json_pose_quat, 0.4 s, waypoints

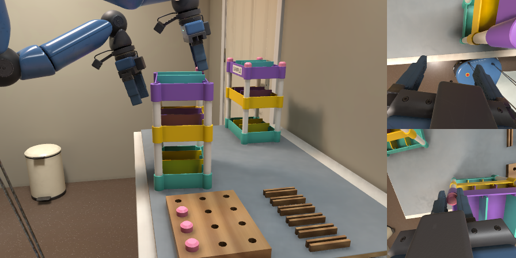R 610 202 295, 25 -4 -97, -15 -99 0, 22. L 446 297 197, 27 -11 -96, -39 -92 0, 94. Base. Camera 272 -682 394, 32 90 -29, 94 -33 0
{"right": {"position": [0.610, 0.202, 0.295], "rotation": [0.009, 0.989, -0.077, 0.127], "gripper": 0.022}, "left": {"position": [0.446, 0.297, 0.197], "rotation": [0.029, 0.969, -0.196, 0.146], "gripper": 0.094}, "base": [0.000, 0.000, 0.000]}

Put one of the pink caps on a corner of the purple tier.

{"right": {"position": [0.609, 0.202, 0.294], "gripper": 0.040}, "left": {"position": [0.447, 0.297, 0.197]}}
